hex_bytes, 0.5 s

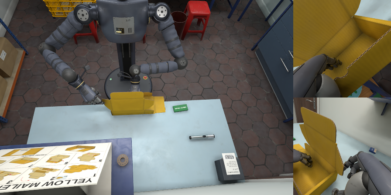R -219 930 460, 47 88 10, 48 -16 -86, 31, tips 15 16 124, 14 80 125, 6 43 74, -10 41 66, -22 39 60. L -28 1062 518, 5 99 -11, 4 11 99, 96, tips 15 10 123, 21 -105 125, 4 -108 125, -13 -107 122, -28 -104 102. Base. Camera 1071, 5 89 46, 100 -6 0

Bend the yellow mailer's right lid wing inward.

A037D48B38F759B640B2880080080080E7E68008008008008008008008008008007FD8008057FE80D80527A8008008008047F47FC80680E7FD800800800800800800800800800
